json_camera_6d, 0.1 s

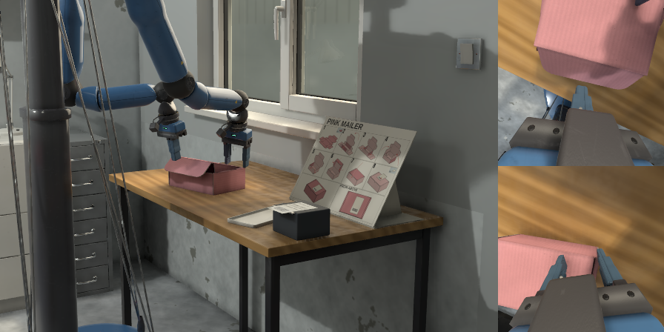R -43 -15 2585, -2 92 39, 90 19 -40, 60. L -248 -33 2502, 13 93 33, 76 12 -64, 0. Base. Camera 1312, 0 -98 -18
{"right": {"position": [-0.043, -0.015, 2.585], "rotation": [0.445, -0.343, 0.827, 0.895, 0.189, -0.403], "gripper": 0.060}, "left": {"position": [-0.248, -0.033, 2.502], "rotation": [0.633, -0.339, 0.696, 0.762, 0.118, -0.636], "gripper": 0.000}, "base": [0.000, 0.000, 0.000]}

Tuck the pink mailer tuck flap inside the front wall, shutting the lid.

{"right": {"position": [-0.048, 0.003, 2.585], "rotation": [0.429, -0.336, 0.838, 0.901, 0.090, -0.425], "gripper": 0.060}, "left": {"position": [-0.250, -0.035, 2.502], "rotation": [0.633, -0.338, 0.696, 0.763, 0.121, -0.635], "gripper": 0.000}, "base": [0.000, 0.000, 0.000]}
